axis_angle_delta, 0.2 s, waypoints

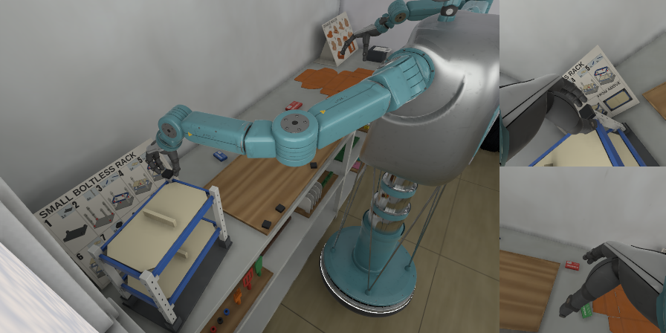R 412 -301 354, 8 39 -92, 99 -15 2, 96, tips 15 -12 123, 21 106 124, 4 106 125. L 479 666 289, -1 0 -100, -95 -30 1, 41, tips 16 -19 124, 21 -75 125, 4 -75 126. Base. Camera -159 935 835, 55 -52 -65, -72 -69 -6

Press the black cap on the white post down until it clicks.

right thumb: 0.0 0.0 0.0
left position: 0.0 0.0 0.4; gripper: 4.1; thumb: 0.0 0.1 0.0; index: 0.0 0.0 0.0; middle: 0.0 0.0 0.0
base: 0.0 0.0 0.0
